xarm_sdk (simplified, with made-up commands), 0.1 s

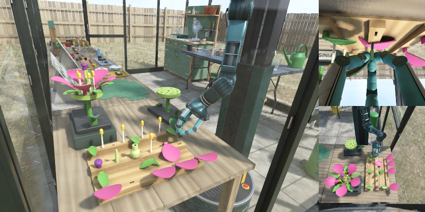R 514 130 86, 71 -2 -70, 38 85 36, 2, tips 0 -11 153, 8 5 151, -6 4 150. Base. Camera 992 646 509, -53 -74 -41, -83 56 4
arm.set_servo_cartesian([514.3, 130.5, 86.3, 153.0, 38.2, 138.7])
arm.set_gripper_position(12)
arm.move_thumb(0.0, -11.2, 152.5)
arm.move_index(8.4, 4.9, 151.4)
arm.move_middle(-6.1, 3.5, 150.5)
base.move(0.0, 0.0, 0.0)

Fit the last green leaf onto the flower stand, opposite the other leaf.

arm.set_servo_cartesian([508.2, 85.7, 110.2, 155.5, 35.3, 141.1])
arm.set_gripper_position(0)
arm.move_thumb(0.0, 4.3, 143.5)
arm.move_index(-6.1, -5.6, 140.9)
arm.move_middle(4.4, -3.0, 143.6)
base.move(0.1, 0.0, 0.0)
